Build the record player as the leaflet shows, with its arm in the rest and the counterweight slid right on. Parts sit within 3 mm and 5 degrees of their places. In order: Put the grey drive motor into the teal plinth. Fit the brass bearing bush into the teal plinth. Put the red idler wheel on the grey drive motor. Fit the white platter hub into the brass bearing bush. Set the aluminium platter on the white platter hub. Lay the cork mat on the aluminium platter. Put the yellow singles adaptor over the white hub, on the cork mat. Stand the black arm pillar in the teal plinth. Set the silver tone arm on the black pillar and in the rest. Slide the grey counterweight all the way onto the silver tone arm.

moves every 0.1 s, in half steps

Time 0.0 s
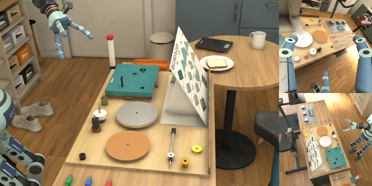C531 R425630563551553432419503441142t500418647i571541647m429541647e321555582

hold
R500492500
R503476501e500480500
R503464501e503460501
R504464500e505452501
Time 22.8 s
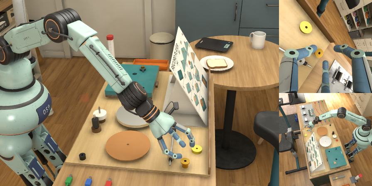C531 R527692472566571476503465407049t500467646i528516646m472516646e427601533

hold
hold
hold
hold
R505518492
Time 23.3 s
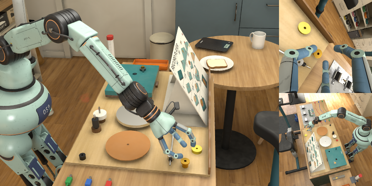C531 R527692472566570475503464407049t500467646i528516646m472516646e427601533

R509536484
R507542485
R505534490
R502526495
R500524500
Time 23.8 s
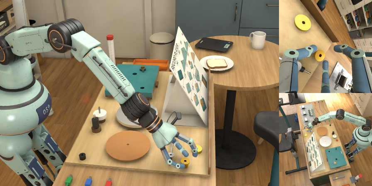C531 R529701469566571475503464407049t500467646i528516646m472516646e429610530

R500512500
hold
hold
hold
Rt500511500i492495500m509495500
Rt500502499i497498499m504498499
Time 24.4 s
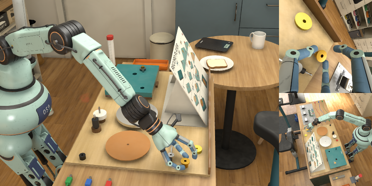C531 R529703469566570475503464407041t500472646i525515646m475515647e430611530

Rt500503500i498498500m503498500
Rt500504500i497498500m504498500
Rt500503501i497498501m503498501
Rt500504500m504498500
Rt500501500i499500500m501499500
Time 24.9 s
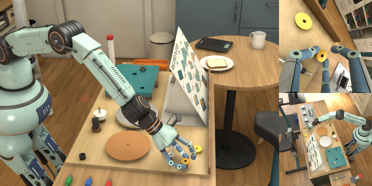C531 R529703469566570475503464407035t500474647i521512647m478513647e430611530

Rt500504498i496498498m505496497
Rt500508497i492496496m509493495
Ri492495496m509493495
R496488506501502502500t500508497
R489466517m507492497
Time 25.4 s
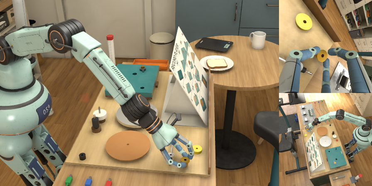C531 R528701470566571475503464407026t500476646i513508643m481514645e429610530

R476454534504504505500
R459464556507508508500m506491497
R449478574508510510500
R441488583509510512500
R437494589507508512500
